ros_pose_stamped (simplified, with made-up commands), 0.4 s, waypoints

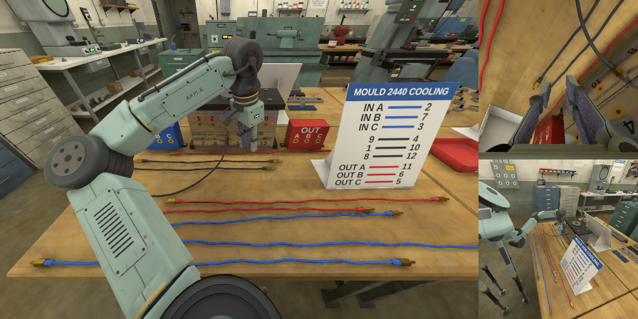R 642 -160 101, 7 -14 -99, 93 37 1, 26. Base. Head -14 41. Camera 237 -21 405, 73 -19 -66, -25 -97 0
pose: {position: {x: 0.6415, y: -0.1603, z: 0.1010}, orientation: {x: 0.560, y: 0.825, z: -0.037, w: 0.068}}
gripper: {position: 0.0259}
base: {forward: 0.0000, left: 0.0000, turn_left: 0.000}
head: {pan: -0.251, tilt: 0.721}

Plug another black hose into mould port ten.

pose: {position: {x: 0.6171, y: -0.1979, z: 0.0918}, orientation: {x: 0.748, y: 0.660, z: -0.053, w: 0.049}}
head: {pan: -0.252, tilt: 0.718}
